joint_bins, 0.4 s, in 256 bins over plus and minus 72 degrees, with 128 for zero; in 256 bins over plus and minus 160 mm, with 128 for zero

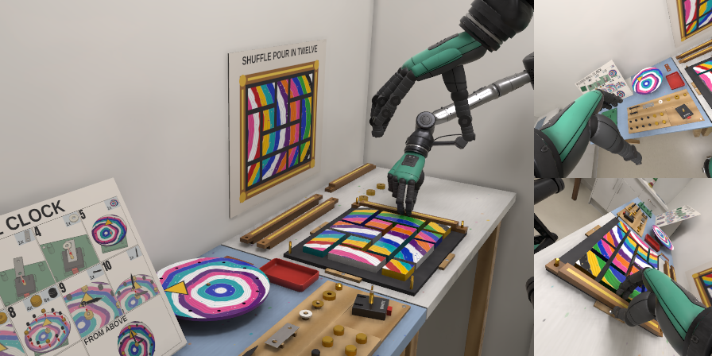R joints 83 80 -106 101 124 -44 -75, 405 -306 38, 2 2 -100, 29 96 3, 21, tips 15 29 125, 24 64 126, 7 64 125, -10 43 56, -22 42 51. L joints 45 82 -2 130 85 -97 40, 377 308 386, 0 0 -100, -100 0 0, 96, tips 15 12 123, 21 -106 124, 4 -106 125, -13 -107 122, -28 -104 102. Torso joints 301. Base. Camera 364 1119 574, 26 -91 -32, -96 -28 1

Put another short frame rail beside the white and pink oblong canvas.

129 129 129 129 127 126 130 72 128 126 128 128 129 128 128 130 128 128 127 133 128 127 131 129 128 127 128 128 128 128 255 128 128 128 128 128 128 128 128 128 128 128 128 128 128 128 128 128 128 128
